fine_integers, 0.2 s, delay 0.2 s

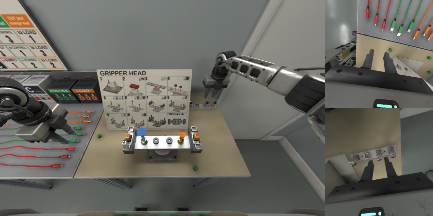R 578 -269 942, 0 0 -100, 1 -100 0, 31. L 301 350 992, 0 0 -100, 100 1 0, 29. Base. Head 0 49. Camera 118 0 1360, 66 0 -75, 0 -100 0
57808,-26855,94193,-31383,-167,-51,3132,30129,35000,99172,22098,22283,29,2881,0,0,0,-1,8510

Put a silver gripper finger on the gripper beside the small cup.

57717,-26861,89490,-31469,-393,65,3132,30135,34996,99170,22099,22284,29,2881,-1,2,3,-2,8499
